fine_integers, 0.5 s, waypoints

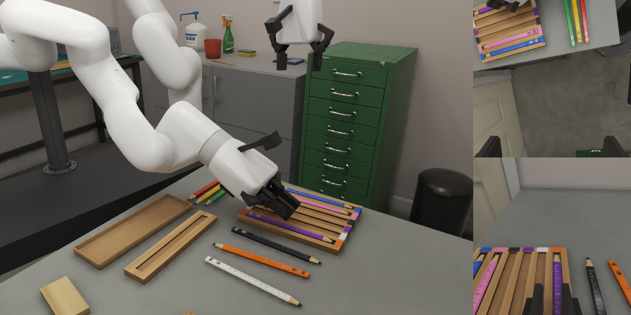R 566 160 55, 86 22 -47, 25 -97 0, 17. L 400 404 246, 13 -14 -98, -99 -1 -13, 89. Camera 929 -317 432, -64 63 -43, 70 71 0
56617,16037,5458,-25601,-3282,-15451,1722,39961,40450,24581,22102,-22088,3038,8900

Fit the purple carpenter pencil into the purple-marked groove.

56870,15321,4894,-25614,-3265,-15452,1722,39966,40459,24580,22104,-22089,3033,8900
